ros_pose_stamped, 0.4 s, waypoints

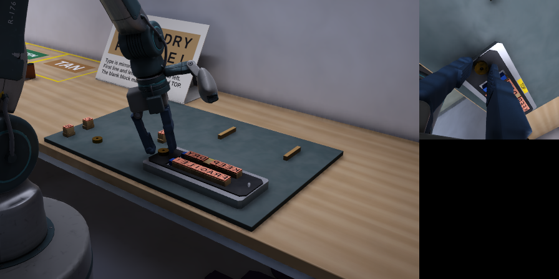R 444 5 56, 13 -16 -98, 65 -73 21, 31. Base. Camera -260 -699 523, 70 58 -41, 64 -77 1
pose: {position: {x: 0.4437, y: 0.0048, z: 0.0558}, orientation: {x: 0.930, y: 0.353, z: 0.035, w: 0.097}}
gripper: {position: 0.0307}
base: {forward: 0.0000, left: 0.0000, turn_left: 0.000}

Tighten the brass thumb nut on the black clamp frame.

pose: {position: {x: 0.4487, y: 0.0109, z: 0.0605}, orientation: {x: 0.778, y: 0.620, z: 0.065, w: 0.081}}
